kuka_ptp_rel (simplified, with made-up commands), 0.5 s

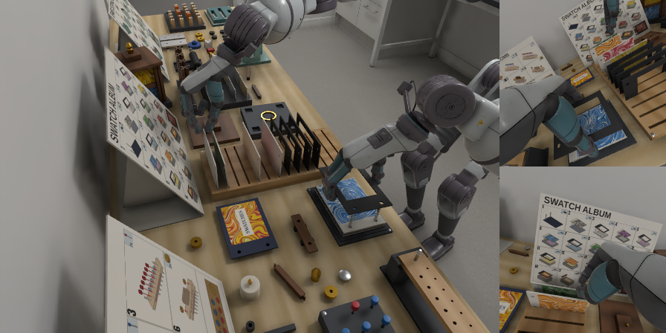R joints 107 25 -73 65 48 -64 71, 1030 -100 137, 12 28 -95, 93 -37 1, 0, tips 22 45 153, 25 72 155, 9 54 93. L joints 75 43 -40 106 45 -78 35, 790 194 87, 0 -8 -100, -99 16 -1, 99, tips 21 4 154, 30 -116 155, 6 -114 155. Torso joints 410. Base. Camera 1245 590 650, -33 -66 -67, -89 45 -1

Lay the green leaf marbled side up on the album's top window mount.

R: PTP_REL {A1 -0.65, A2 -0.27, A3 -0.03, A4 -0.41, A5 -0.52, A6 0.60, A7 0.13}
R: GRIP(0.6)
L: PTP_REL {A1 -1.26, A2 0.12, A3 1.07, A4 -1.00, A5 2.07, A6 1.75, A7 -0.32}
L: GRIP(83.7)
